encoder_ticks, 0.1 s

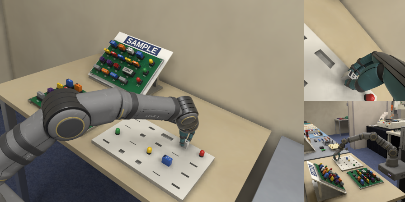R joints 33 43 7 62 18 44 -39, 612 -238 18, 0 0 -100, 100 0 0, 10, tips 13 28 105, 20 51 105, 5 50 106. Torso joints 428. Base. Camera -52 -471 581, 74 43 -52, 57 -81 14
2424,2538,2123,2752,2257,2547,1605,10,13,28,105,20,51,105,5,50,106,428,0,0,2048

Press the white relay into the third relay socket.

2407,2502,2117,2771,2250,2557,1629,0,15,47,97,18,41,102,4,39,101,428,0,0,2048
